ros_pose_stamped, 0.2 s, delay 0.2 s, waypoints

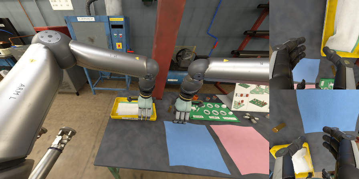R 487 -205 114, -2 1 -100, -100 0 2, 43, tips 0 -31 145, 23 30 147, 0 29 147, -23 30 147. L 488 -13 115, -2 0 -100, 100 0 -2, 43, tips 0 32 145, 23 -30 147, 0 -29 147, -23 -30 147. Base. Head 6 37. Camera 142 8 562, 79 8 -61, 10 -100 0
right_pose: {position: {x: 0.4865, y: -0.2055, z: 0.1144}, orientation: {x: 0.707, y: -0.707, z: -0.011, w: 0.007}}
right_gripper: {position: 0.0429}
right_thumb: {thumb_x: 0.0000, thumb_y: -0.0311, thumb_z: 0.1454}
right_index: {index_x: 0.0230, index_y: 0.0300, index_z: 0.1468}
right_middle: {middle_x: 0.0000, middle_y: 0.0295, middle_z: 0.1465}
right_ring: {ring_x: -0.0230, ring_y: 0.0300, ring_z: 0.1468}
left_pose: {position: {x: 0.4878, y: -0.0132, z: 0.1149}, orientation: {x: -0.706, y: -0.708, z: 0.006, w: 0.008}}
left_gripper: {position: 0.0434}
left_thumb: {thumb_x: 0.0000, thumb_y: 0.0317, thumb_z: 0.1451}
left_index: {index_x: 0.0230, index_y: -0.0298, index_z: 0.1465}
left_middle: {middle_x: 0.0000, middle_y: -0.0294, middle_z: 0.1470}
left_ring: {ring_x: -0.0230, ring_y: -0.0297, ring_z: 0.1466}
base: {forward: 0.0000, left: 0.0000, turn_left: 0.000}
head: {pan: 0.098, tilt: 0.650}

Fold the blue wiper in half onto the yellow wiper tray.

right_pose: {position: {x: 0.4661, y: -0.2486, z: 0.1087}, orientation: {x: 0.717, y: -0.697, z: -0.002, w: -0.003}}
right_gripper: {position: 0.0431}
right_thumb: {thumb_x: 0.0000, thumb_y: -0.0313, thumb_z: 0.1453}
right_index: {index_x: 0.0230, index_y: 0.0296, index_z: 0.1467}
right_middle: {middle_x: 0.0000, middle_y: 0.0296, middle_z: 0.1465}
right_ring: {ring_x: -0.0230, ring_y: 0.0296, ring_z: 0.1467}
left_pose: {position: {x: 0.4681, y: -0.0565, z: 0.1081}, orientation: {x: -0.699, y: -0.715, z: -0.002, w: 0.001}}
left_gripper: {position: 0.0431}
left_thumb: {thumb_x: 0.0000, thumb_y: 0.0312, thumb_z: 0.1450}
left_middle: {middle_x: 0.0000, middle_y: -0.0295, middle_z: 0.1469}
left_ring: {ring_x: -0.0230, ring_y: -0.0297, ring_z: 0.1465}
base: {forward: -0.0001, left: -0.0004, turn_left: 0.000}
head: {pan: 0.096, tilt: 0.656}
